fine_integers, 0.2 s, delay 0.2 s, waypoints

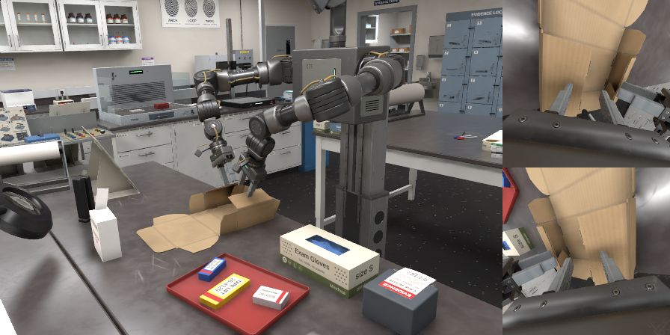R 499 -93 123, -2 49 -87, 3 -87 -49, 50. L 493 14 122, 1 -49 -87, 2 -87 49, 50. Base. Camera 1174 1160 582, -50 -82 -28, -84 53 -4
49927,-9278,12267,-26249,-419,132,5035,49337,1376,12173,26313,371,95,5040,0,0,0

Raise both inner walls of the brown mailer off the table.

49926,-9560,12652,-26231,89,243,5046,49297,1541,12361,26328,893,-2,5046,2,-1,0
